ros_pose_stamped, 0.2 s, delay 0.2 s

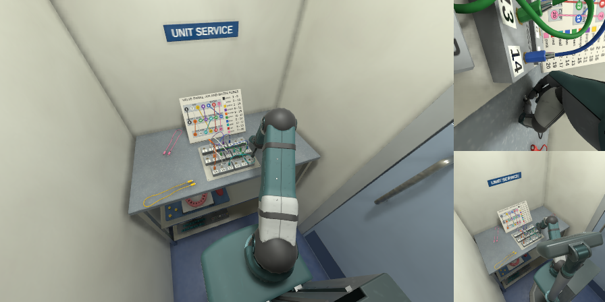R 651 -295 3, 13 -57 -81, 98 22 0, 7, tips 17 31 106, 18 62 108, 6 44 71. Base. Head -19 47. Camera 15 147 740, 65 -22 -73, -32 -95 0
pose: {position: {x: 0.6513, y: -0.2947, z: 0.0027}, orientation: {x: 0.594, y: 0.743, z: -0.192, w: 0.242}}
gripper: {position: 0.0072}
thumb: {thumb_x: 0.0174, thumb_y: 0.0308, thumb_z: 0.1062}
index: {index_x: 0.0179, index_y: 0.0624, index_z: 0.1082}
middle: {middle_x: 0.0061, middle_y: 0.0438, middle_z: 0.0712}
base: {forward: 0.0000, left: 0.0000, turn_left: 0.000}
head: {pan: -0.327, tilt: 0.820}

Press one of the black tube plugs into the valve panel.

pose: {position: {x: 0.6530, y: -0.3002, z: 0.0008}, orientation: {x: 0.597, y: 0.740, z: -0.194, w: 0.241}}
gripper: {position: 0.0068}
thumb: {thumb_x: 0.0173, thumb_y: 0.0309, thumb_z: 0.1058}
index: {index_x: 0.0172, index_y: 0.0622, index_z: 0.1082}
middle: {middle_x: 0.0061, middle_y: 0.0437, middle_z: 0.0738}
